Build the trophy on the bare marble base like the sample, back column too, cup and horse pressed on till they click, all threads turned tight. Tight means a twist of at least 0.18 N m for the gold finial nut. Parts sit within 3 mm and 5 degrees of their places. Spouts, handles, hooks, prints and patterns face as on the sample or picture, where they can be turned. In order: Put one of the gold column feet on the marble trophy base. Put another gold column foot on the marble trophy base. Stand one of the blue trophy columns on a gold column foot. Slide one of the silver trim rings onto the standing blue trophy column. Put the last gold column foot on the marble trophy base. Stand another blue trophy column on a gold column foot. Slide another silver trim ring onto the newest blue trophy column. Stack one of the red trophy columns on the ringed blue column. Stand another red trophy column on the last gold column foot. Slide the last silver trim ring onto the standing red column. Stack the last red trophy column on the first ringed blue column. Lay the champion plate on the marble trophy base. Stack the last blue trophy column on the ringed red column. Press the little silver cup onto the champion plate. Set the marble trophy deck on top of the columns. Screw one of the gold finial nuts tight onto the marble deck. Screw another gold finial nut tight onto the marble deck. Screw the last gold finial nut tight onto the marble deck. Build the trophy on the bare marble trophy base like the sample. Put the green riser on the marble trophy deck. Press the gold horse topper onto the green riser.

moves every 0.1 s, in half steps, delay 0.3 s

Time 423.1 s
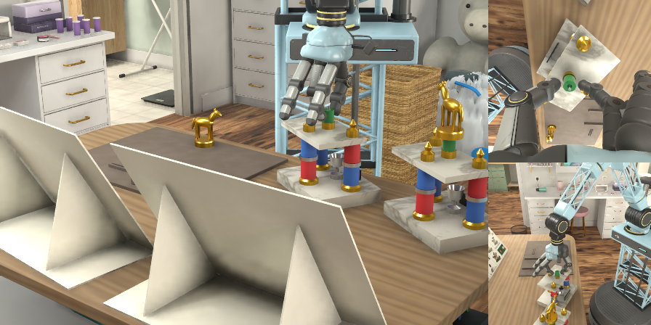C520 R545621660498600498442498418032t500471676i530617663m500526678r470620661e546477750

R462468541500496500500m500501501
R445494562502494499500
R432514574502494499500i500504496
R424520580502494499500i500503497
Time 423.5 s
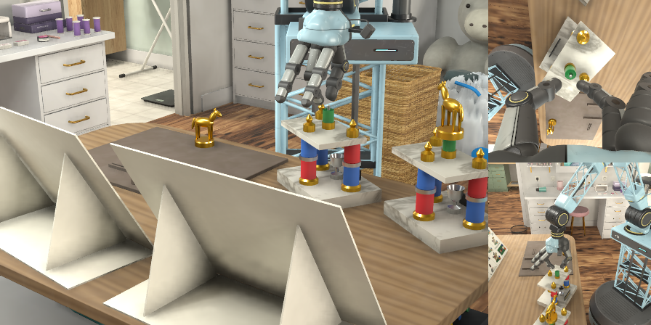C520 R543612663498600498443497418028t500473675i530623658m500524677r470624658e546473756

R422520584501492502500
R422520584501492502500
R424522583503492500500i500503497
R422522584503492500500
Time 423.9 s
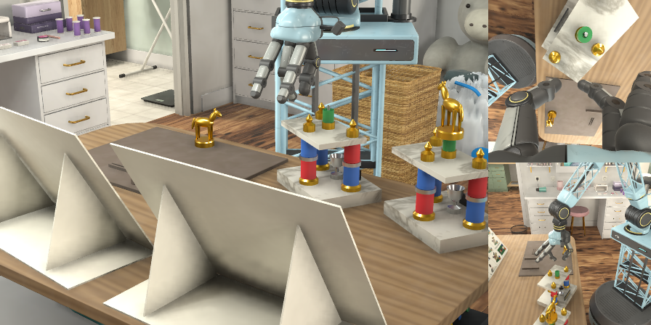C520 R530615676499600498447498415030t500473675i530621660m500526678r470624657e542469765

R422522584502492499500i500503497
R424520586500492500500i500503497
R424520586501492502500i500503497e468496533
R422520584503492500500i500503497
